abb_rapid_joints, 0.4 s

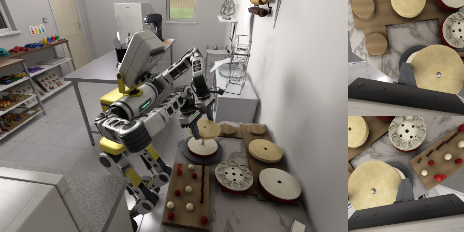R joints 112 30 -87 112 91 -96 -91, 424 -83 150, 37 -6 -93, -14 -99 1, 0. L joints 133 29 -113 109 -75 71 67, 446 80 150, 37 -4 -93, -13 -99 -1, 0. Torso joints 310. Base. Camera 600 -733 676, -34 77 -53, 91 40 0
T_ROB_R: MoveAbsJ [112.5,29.7,-87.0,111.8,91.3,-96.3,-90.8], vmax, fine, tool0;
T_ROB_R: g_MoveTo 0.0;
T_ROB_L: MoveAbsJ [133.0,29.1,-112.6,109.0,-75.1,70.9,66.8], vmax, fine, tool0;
T_ROB_L: g_MoveTo 0.0;
Set_torso [310.2];
Set_base [0.0,0.0,0.0];

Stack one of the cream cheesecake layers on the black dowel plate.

T_ROB_R: MoveAbsJ [107.4,30.7,-92.7,116.8,84.0,-90.3,-86.6], vmax, fine, tool0;
T_ROB_R: g_MoveTo 0.3;
T_ROB_L: MoveAbsJ [127.6,28.4,-117.0,113.7,-83.9,64.2,73.5], vmax, fine, tool0;
T_ROB_L: g_MoveTo 1.4;
